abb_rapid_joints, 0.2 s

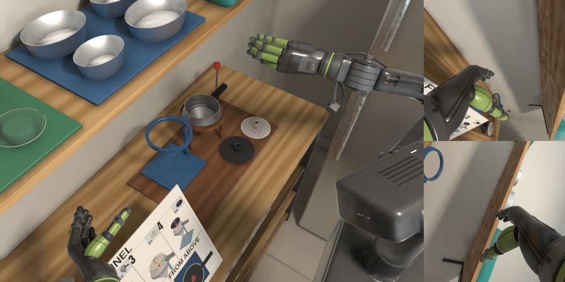R joints 57 116 -17 136 64 -37 -16, 393 -383 503, 82 -57 -12, 58 80 16, 96, tips 15 -12 123, 21 106 124, 4 106 125, -13 107 122, -28 104 102. L joints 46 47 -19 117 -109 52 -62, 527 138 385, 25 -96 11, -88 -18 43, 96, tips 15 12 123, 21 -106 124, 4 -106 125, -13 -107 122, -28 -104 102. Torso joints 423. Base. Camera 171 392 1060, 28 -59 -76, -89 -46 3
T_ROB_R: MoveAbsJ [56.7,116.2,-17.4,136.1,63.8,-36.8,-16.1], vmax, fine, tool0;
T_ROB_R: g_MoveTo 96.0;
T_ROB_R: Set_thumb [15.0,-12.1,123.1];
T_ROB_R: Set_index [21.1,105.7,124.2];
T_ROB_R: Set_middle [4.0,106.4,125.3];
T_ROB_R: Set_ring [-12.5,106.7,121.6];
T_ROB_R: Set_little [-28.2,104.4,102.2];
T_ROB_L: MoveAbsJ [46.2,47.4,-19.1,116.9,-109.1,52.2,-61.7], vmax, fine, tool0;
T_ROB_L: g_MoveTo 96.0;
T_ROB_L: Set_thumb [15.0,12.0,123.1];
T_ROB_L: Set_index [21.1,-105.6,124.2];
T_ROB_L: Set_middle [4.0,-106.2,125.3];
T_ROB_L: Set_ring [-12.6,-106.9,121.5];
T_ROB_L: Set_little [-28.1,-104.4,102.2];
Set_torso [423.4];
Set_base [0.0,0.0,0.0];

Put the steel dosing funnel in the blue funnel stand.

T_ROB_R: MoveAbsJ [63.6,114.3,-20.7,135.9,76.7,-46.8,-12.6], vmax, fine, tool0;
T_ROB_R: Set_thumb [14.9,-12.0,123.1];
T_ROB_R: Set_index [21.1,105.6,124.3];
T_ROB_R: Set_middle [3.9,106.3,125.3];
T_ROB_R: Set_ring [-12.6,106.7,121.6];
T_ROB_R: Set_little [-28.2,104.3,102.2];
T_ROB_L: MoveAbsJ [46.1,47.4,-19.1,117.0,-109.2,52.1,-61.6], vmax, fine, tool0;
